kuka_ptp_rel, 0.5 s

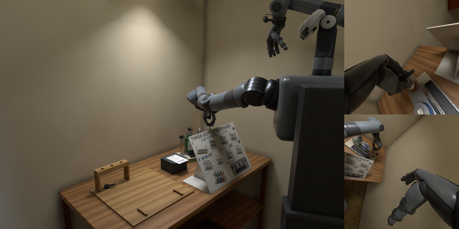R joints 143 30 -81 62 -69 104 -149, 388 118 690, -7 -39 -92, 89 39 -23, 96, tips 17 -13 122, 29 106 123, 6 107 125, -18 107 121. L joints 43 55 -11 47 89 -86 -69, 616 488 221, -3 -7 -100, -57 82 -4, 13, tips 17 -34 123, 25 -64 124, 6 -62 124, -14 -43 57. Torso joints 791. Base. Camera -967 268 653, 93 29 -23, 29 -96 -1

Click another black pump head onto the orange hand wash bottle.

R: PTP_REL {A1 -0.05, A2 -0.18, A3 -0.07, A4 -0.26, A5 -0.04, A6 -0.03, A7 -0.13}
L: PTP_REL {A1 -0.27, A2 -0.34, A3 -0.02, A4 -0.68, A5 -0.09, A6 0.37, A7 -0.79}
L: GRIP(0.0)
